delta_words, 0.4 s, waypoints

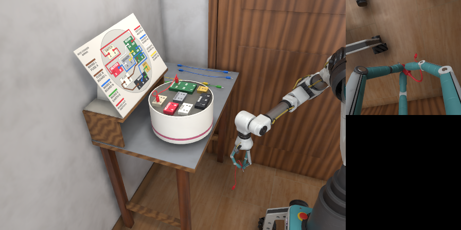R 286 1095 946, 3 100 -6, -39 7 92, 6, tips 0 -6 198, 9 5 198, -10 5 198. Base. Camera 1553, -4 61 79, 100 7 0

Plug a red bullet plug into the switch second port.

R left 27 up 142 near 30 tipaway 13 tipright 5 close 3t500502499i481497492m519496492
